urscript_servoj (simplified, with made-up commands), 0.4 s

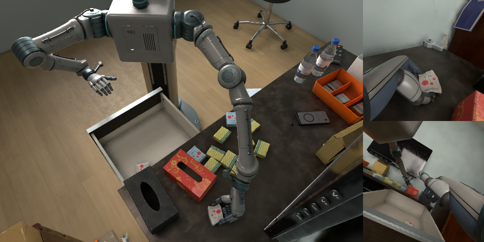R joints 102 37 -30 137 -151 132 -77, 211 -182 656, 42 66 -63, 51 40 76, 0, tips 65 96 79, 22 70 106, 5 73 112, -12 68 107, -31 62 93. L joints 78 40 58 37 18 -28 -22, 741 350 593, 27 -65 -71, -92 -38 0, 29, tips 17 -11 123, 15 -72 123, 7 -37 86, -8 -31 78, -18 -32 70. Torso joints 588. Camera 958 257 1555, -55 -7 -83, -8 100 -3
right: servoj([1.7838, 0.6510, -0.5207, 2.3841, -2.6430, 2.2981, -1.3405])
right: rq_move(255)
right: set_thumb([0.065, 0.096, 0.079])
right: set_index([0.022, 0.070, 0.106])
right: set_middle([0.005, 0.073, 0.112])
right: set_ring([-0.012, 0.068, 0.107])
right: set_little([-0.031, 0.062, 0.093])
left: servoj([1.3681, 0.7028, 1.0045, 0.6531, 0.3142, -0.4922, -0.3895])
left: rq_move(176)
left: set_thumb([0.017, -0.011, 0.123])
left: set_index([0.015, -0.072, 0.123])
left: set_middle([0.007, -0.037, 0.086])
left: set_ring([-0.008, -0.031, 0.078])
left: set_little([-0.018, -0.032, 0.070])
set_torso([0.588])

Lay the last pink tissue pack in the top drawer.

right: set_index([0.023, 0.071, 0.105])
right: set_little([-0.030, 0.061, 0.092])
left: servoj([1.3957, 0.7234, 0.9878, 0.6960, 0.3028, -0.4734, -0.3864])
left: rq_move(219)
left: set_thumb([0.015, -0.012, 0.122])
left: set_index([0.016, -0.065, 0.122])
left: set_middle([0.007, -0.036, 0.085])
left: set_ring([-0.008, -0.031, 0.077])
left: set_little([-0.017, -0.032, 0.069])
